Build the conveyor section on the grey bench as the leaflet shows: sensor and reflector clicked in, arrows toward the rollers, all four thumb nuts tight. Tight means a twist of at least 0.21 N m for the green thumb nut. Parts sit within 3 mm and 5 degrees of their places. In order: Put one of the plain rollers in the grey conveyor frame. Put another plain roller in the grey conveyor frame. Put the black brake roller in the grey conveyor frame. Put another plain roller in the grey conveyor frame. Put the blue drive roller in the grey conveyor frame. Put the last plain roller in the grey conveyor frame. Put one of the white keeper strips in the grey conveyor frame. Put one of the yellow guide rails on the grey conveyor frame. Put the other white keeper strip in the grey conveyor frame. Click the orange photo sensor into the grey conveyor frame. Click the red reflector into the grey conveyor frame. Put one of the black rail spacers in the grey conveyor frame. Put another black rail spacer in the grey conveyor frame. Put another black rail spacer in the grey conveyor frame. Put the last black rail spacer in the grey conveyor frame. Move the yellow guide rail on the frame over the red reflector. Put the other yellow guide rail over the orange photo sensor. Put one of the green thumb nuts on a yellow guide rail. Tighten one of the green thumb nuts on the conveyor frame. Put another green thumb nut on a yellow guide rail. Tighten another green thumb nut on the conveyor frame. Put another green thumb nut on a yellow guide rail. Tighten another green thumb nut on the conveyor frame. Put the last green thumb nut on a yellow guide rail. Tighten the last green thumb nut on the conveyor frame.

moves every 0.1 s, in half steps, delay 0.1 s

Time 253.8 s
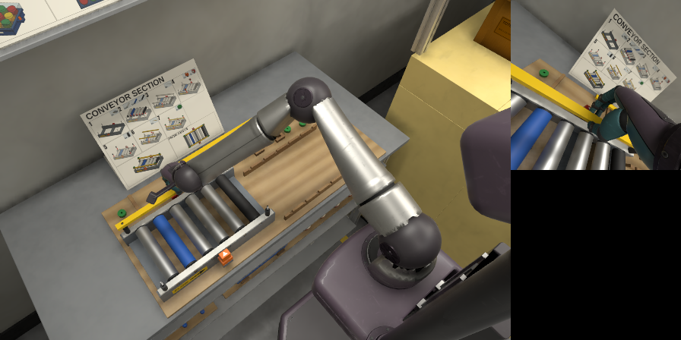C556 R436747398498600503439496580013t515533624i524560625m507561625r490542556l478542551e528648393

hold
hold
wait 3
R504504500
R506510501
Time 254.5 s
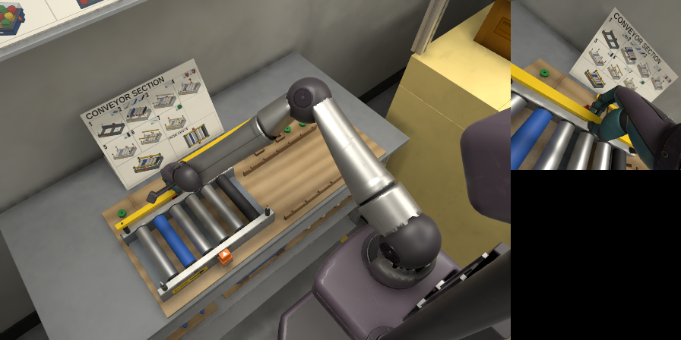C556 R436748398498600502439497580013t515533624i524560625m507561625r490542556l478542551e528648394

R506520501
R504524500
R503520499
hold
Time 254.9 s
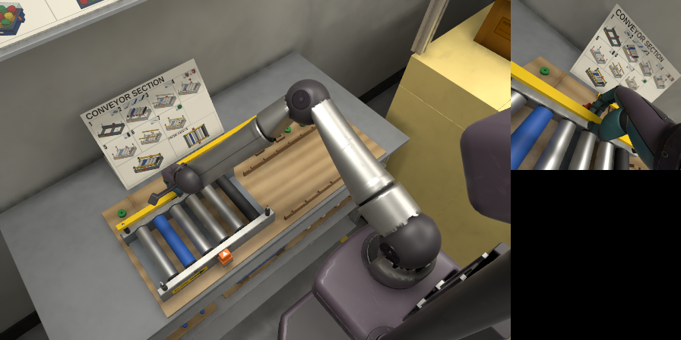C556 R437751398498600502439497580013t515533624i524560625m507561625r490542556l478542551e528649394

hold
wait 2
Rt501511496i499495498m499495498
Rt500501500i500499500m500499500
Rt500498500i500502500m500502500
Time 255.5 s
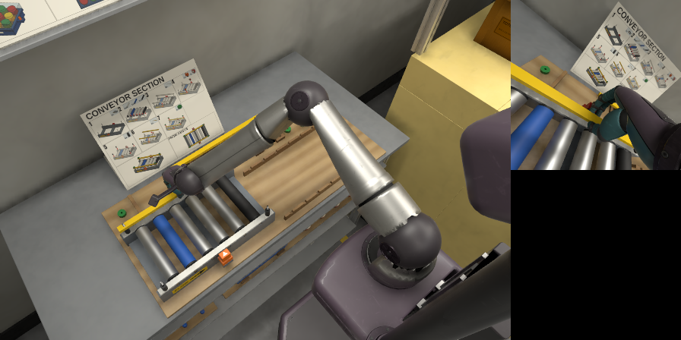C556 R436752398498600502439497580013t515532624i524561625m507561625r490542556l478542551e527650394

R504498500t500496500i500504500m500504500
Rt500495500i500507500m500506500r500499502l500499501
Ri500505500r501497503l501498505
Rm500502500r500499506l500499503
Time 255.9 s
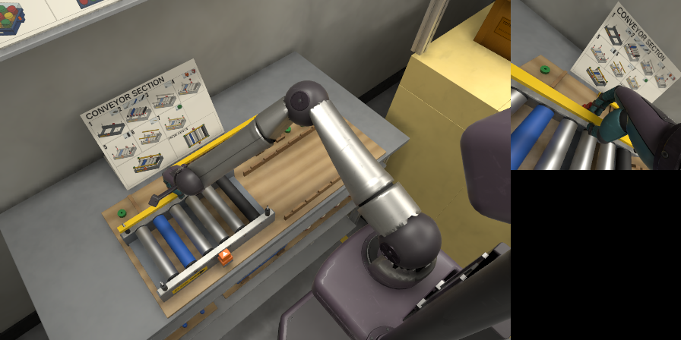C556 R437752398498600502439497580024t515528624i524566626m507566625r490542557l478542552e527650394

Rr500499504l501498505
Rl501499504
Rr500500502
Rr500500502l500500502
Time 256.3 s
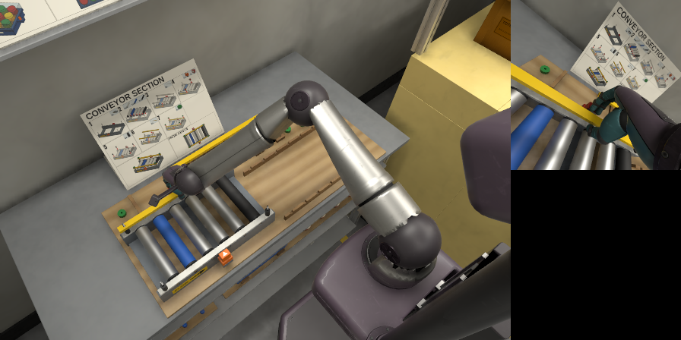C556 R437752398498600502439497580026t515526624i524567625m507567625r490540562l479539557e527650394

Rr500500502l500500502
Rr500500502
Rr500500502
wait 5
R502480501
R504464502
